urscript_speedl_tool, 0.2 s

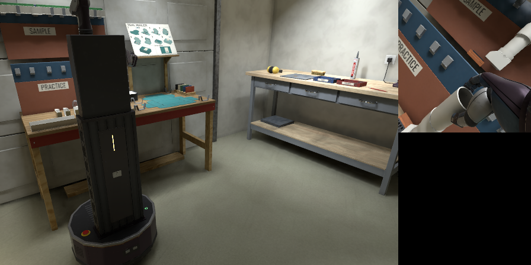R -808 246 2020, -28 92 25, -74 -38 56, 45, tips 13 10 105, 20 67 105, 5 67 105, -9 35 47, -18 35 43. Base. Camera 1301, 0 36 93, 100 -1 0

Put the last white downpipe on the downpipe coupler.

speedl(in_tool([-0.012, 0.041, 0.036, -0.01, -0.02, 0.01]), a=5)
rq_move(161)
set_thumb([0.000, 0.000, 0.000])
set_index([0.000, 0.000, 0.000])
set_middle([0.000, 0.000, 0.000])
set_ring([0.000, 0.000, 0.000])
set_little([0.000, 0.000, 0.000])
set_base([0.000, 0.000, 0.00])
